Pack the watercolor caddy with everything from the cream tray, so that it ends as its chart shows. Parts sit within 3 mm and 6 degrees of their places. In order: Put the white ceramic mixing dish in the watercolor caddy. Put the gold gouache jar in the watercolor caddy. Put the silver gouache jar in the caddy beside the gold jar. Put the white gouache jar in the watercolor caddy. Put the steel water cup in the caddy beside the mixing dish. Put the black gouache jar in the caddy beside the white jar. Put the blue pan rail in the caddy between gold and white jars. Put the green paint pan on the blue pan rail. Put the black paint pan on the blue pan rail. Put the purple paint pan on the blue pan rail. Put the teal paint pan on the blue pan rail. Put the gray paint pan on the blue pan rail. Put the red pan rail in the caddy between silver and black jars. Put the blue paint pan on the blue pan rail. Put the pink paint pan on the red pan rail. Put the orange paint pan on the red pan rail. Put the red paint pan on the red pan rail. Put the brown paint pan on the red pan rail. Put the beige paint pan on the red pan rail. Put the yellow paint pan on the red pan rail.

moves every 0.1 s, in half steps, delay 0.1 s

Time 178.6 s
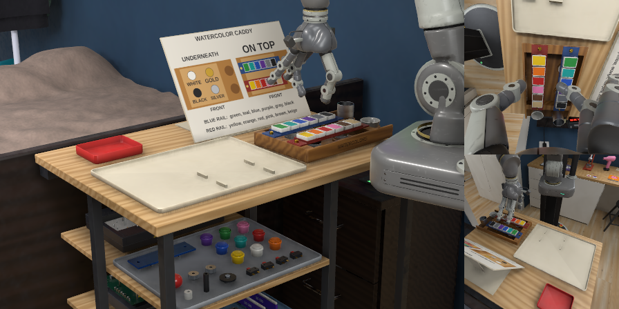C519 R552616722499600501436499577059t500458676i530623658m500540678r470625657e589499643

R530466537
R519480524
hold
R503498502
hold
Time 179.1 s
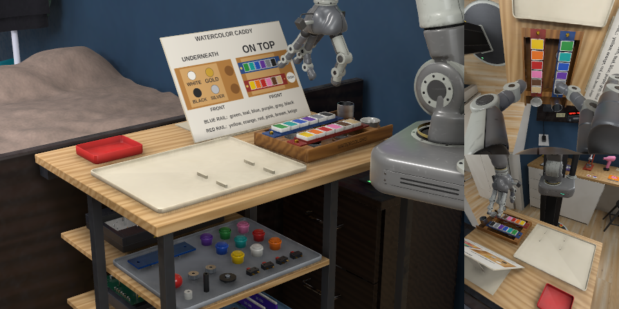C519 R557611727500600500436500577059t500458676i530623658m500540678r470625657e590499644

R500500500
hold
hold
hold
hold
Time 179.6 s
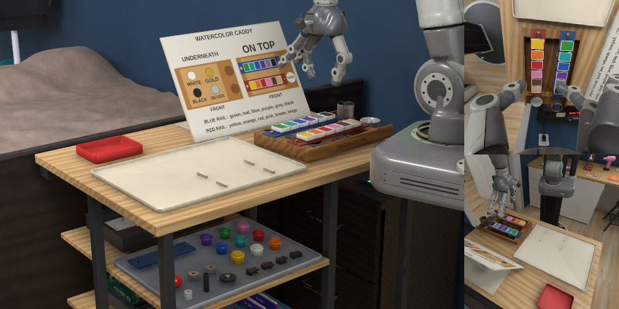C519 R557611727500600500436500577059t500458676i530623658m500540678r470625657e590499644

hold
hold
hold
hold
hold
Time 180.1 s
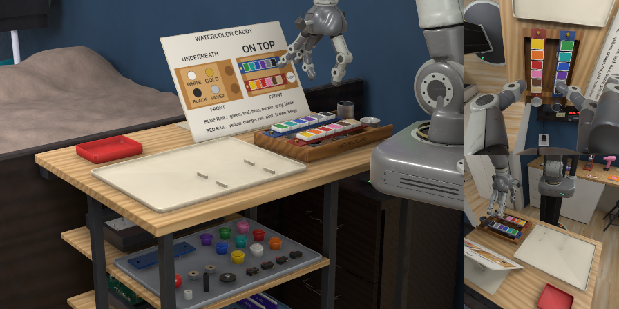C519 R557611727500600500436500577059t500458676i530623658m500540678r470625657e590499644

done
